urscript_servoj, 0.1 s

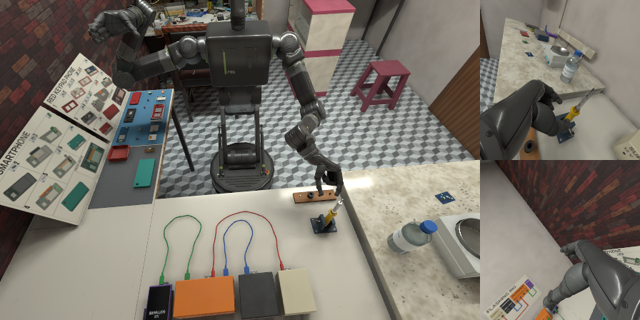R joints 46 71 34 143 56 -101 111, 309 -384 515, 94 32 -13, 34 -90 26, 96, tips 15 -12 123, 21 106 124, 4 106 125, -13 107 122, -28 104 102. L joints 49 21 -35 84 -15 -85 128, 681 282 128, 82 -6 -57, -7 -100 0, 22, tips 15 -21 125, 15 -73 126, 6 -43 73, -10 -40 65, -22 -40 58. Torso joints 306. Base. Camera 1042 -23 798, -61 1 -79, 4 100 -2
servoj([0.8066, 1.2338, 0.5947, 2.5034, 0.9840, -1.7692, 1.9438]) # right
rq_move(0) # right
set_thumb([0.015, -0.012, 0.123]) # right
set_index([0.021, 0.106, 0.124]) # right
set_middle([0.004, 0.106, 0.125]) # right
set_ring([-0.013, 0.107, 0.122]) # right
set_little([-0.028, 0.104, 0.102]) # right
servoj([0.8622, 0.3748, -0.6096, 1.4730, -0.2598, -1.4825, 2.2308]) # left
rq_move(197) # left
set_thumb([0.015, -0.021, 0.125]) # left
set_index([0.015, -0.073, 0.126]) # left
set_middle([0.006, -0.043, 0.073]) # left
set_ring([-0.010, -0.040, 0.065]) # left
set_little([-0.022, -0.040, 0.058]) # left
set_torso([0.306])
set_base([0.000, 0.000, 0.0000])

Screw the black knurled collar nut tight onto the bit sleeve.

servoj([0.8076, 1.2353, 0.5940, 2.5026, 0.9845, -1.7687, 1.9449]) # right
servoj([0.7364, 0.4130, -0.6058, 1.6734, -0.2927, -1.5692, 2.2462]) # left
set_middle([0.006, -0.043, 0.074]) # left
set_ring([-0.010, -0.040, 0.066]) # left
set_base([0.000, 0.000, 0.0001])
